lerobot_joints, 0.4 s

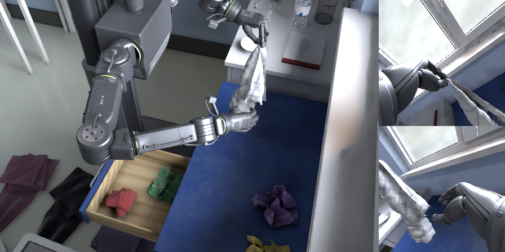R joints 89 80 -93 116 132 -25 24, 491 -194 339, -7 89 -46, 100 8 0, 32, tips 13 17 104, 17 62 105, 3 62 105, -11 62 102, -24 63 92. L joints 142 12 -108 109 71 -72 104, 498 -57 499, 46 -7 -89, -89 -2 -46, 0, tips 13 -37 104, 21 -42 106, 2 -37 105, -10 -38 102, -23 -40 92. Torso joints 565. Base. Camera 606 -992 1217, -23 60 -77, 95 32 -3
{"right_j1.pos": 88.5, "right_j2.pos": 80.0, "right_j3.pos": -92.9, "right_j4.pos": 115.6, "right_j5.pos": 132.2, "right_j6.pos": -25.3, "right_j7.pos": 24.1, "right_grip.pos": 40, "right_thumb_x.pos": 12.8, "right_thumb_y.pos": 17.1, "right_thumb_z.pos": 104.5, "right_index_x.pos": 17.4, "right_index_y.pos": 61.6, "right_index_z.pos": 105.2, "right_middle_x.pos": 3.1, "right_middle_y.pos": 61.9, "right_middle_z.pos": 105.2, "right_ring_x.pos": -10.7, "right_ring_y.pos": 62.1, "right_ring_z.pos": 102.3, "right_little_x.pos": -23.6, "right_little_y.pos": 63.5, "right_little_z.pos": 92.1, "left_j1.pos": 142.3, "left_j2.pos": 12.1, "left_j3.pos": -107.9, "left_j4.pos": 108.6, "left_j5.pos": 71.2, "left_j6.pos": -72.3, "left_j7.pos": 104.4, "left_grip.pos": 0, "left_thumb_x.pos": 12.9, "left_thumb_y.pos": -36.8, "left_thumb_z.pos": 103.9, "left_index_x.pos": 20.8, "left_index_y.pos": -42.5, "left_index_z.pos": 105.7, "left_middle_x.pos": 2.4, "left_middle_y.pos": -37.4, "left_middle_z.pos": 105.2, "left_ring_x.pos": -10.5, "left_ring_y.pos": -38.4, "left_ring_z.pos": 102.2, "left_little_x.pos": -22.7, "left_little_y.pos": -40.2, "left_little_z.pos": 92.0, "t1.pos": 564.8, "forward.pos": 0.0, "left.pos": 0.0, "turn_left.pos": 0.0}

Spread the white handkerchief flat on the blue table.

{"right_j1.pos": 94.6, "right_j2.pos": 80.2, "right_j3.pos": -97.4, "right_j4.pos": 120.5, "right_j5.pos": 114.7, "right_j6.pos": -21.3, "right_j7.pos": 44.9, "right_grip.pos": 39, "right_thumb_x.pos": 12.9, "right_thumb_y.pos": 17.0, "right_thumb_z.pos": 104.5, "right_index_x.pos": 17.5, "right_index_y.pos": 61.9, "right_index_z.pos": 105.3, "right_middle_x.pos": 3.1, "right_middle_y.pos": 61.8, "right_middle_z.pos": 105.3, "right_ring_x.pos": -10.7, "right_ring_y.pos": 61.6, "right_ring_z.pos": 102.3, "right_little_x.pos": -23.5, "right_little_y.pos": 63.5, "right_little_z.pos": 92.1, "left_j1.pos": 149.7, "left_j2.pos": 4.6, "left_j3.pos": -114.4, "left_j4.pos": 104.8, "left_j5.pos": 79.7, "left_j6.pos": -74.5, "left_j7.pos": 110.5, "left_grip.pos": 0, "left_thumb_x.pos": 14.7, "left_thumb_y.pos": -56.2, "left_thumb_z.pos": 94.4, "left_index_x.pos": 16.2, "left_index_y.pos": -29.9, "left_index_z.pos": 100.6, "left_middle_x.pos": 3.9, "left_middle_y.pos": -32.2, "left_middle_z.pos": 102.4, "left_ring_x.pos": -10.5, "left_ring_y.pos": -38.6, "left_ring_z.pos": 102.2, "left_little_x.pos": -23.1, "left_little_y.pos": -40.6, "left_little_z.pos": 92.0, "t1.pos": 564.1, "forward.pos": -0.2, "left.pos": -0.1, "turn_left.pos": 0.0}
